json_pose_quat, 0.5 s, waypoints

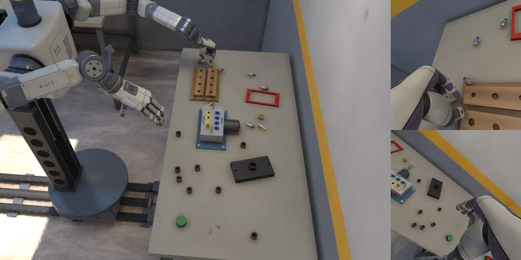R 487 -320 372, 0 0 -100, 100 0 0, 96, tips 15 -12 123, 21 106 124, 4 106 125, -13 107 122, -28 104 102. L 656 311 73, 2 -11 -99, -85 -53 4, 6, tips 15 -32 124, 16 -63 125, 6 -43 74, -10 -40 66, -21 -39 60. Base. Camera 704 -996 1144, -5 63 -77, 100 8 0
{"right": {"position": [0.487, -0.320, 0.372], "rotation": [0.000, -0.707, -0.707, 0.000], "gripper": 0.096, "thumb": [0.015, -0.012, 0.123], "index": [0.021, 0.106, 0.124], "middle": [0.004, 0.106, 0.125], "ring": [-0.013, 0.107, 0.122], "little": [-0.028, 0.104, 0.102]}, "left": {"position": [0.656, 0.311, 0.073], "rotation": [0.043, 0.874, -0.482, 0.034], "gripper": 0.006, "thumb": [0.015, -0.032, 0.124], "index": [0.016, -0.063, 0.125], "middle": [0.006, -0.043, 0.074], "ring": [-0.010, -0.040, 0.066], "little": [-0.021, -0.039, 0.060]}, "base": [0.000, 0.000, 0.000]}

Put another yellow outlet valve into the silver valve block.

{"right": {"position": [0.488, -0.320, 0.372]}, "left": {"position": [0.653, 0.369, 0.047], "rotation": [0.002, 0.904, -0.428, 0.001], "gripper": 0.007, "thumb": [0.016, -0.032, 0.124], "index": [0.015, -0.063, 0.126], "little": [-0.021, -0.039, 0.059]}}
